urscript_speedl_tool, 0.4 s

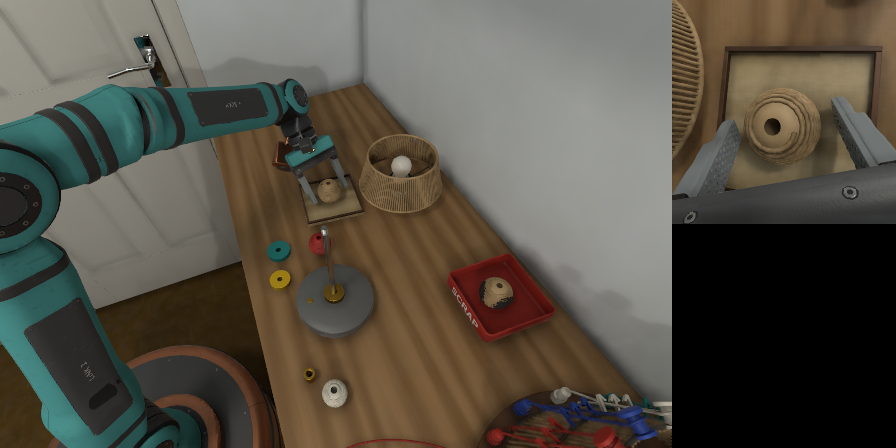R -63 604 625, 36 84 -40, -86 13 -50, 76. Camera 1441, -6 76 65, 100 7 0

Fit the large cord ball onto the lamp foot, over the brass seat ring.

speedl(in_tool([0.001, 0.000, -0.002, -0.02, 0.01, 0.01]), a=5)
rq_move(137)
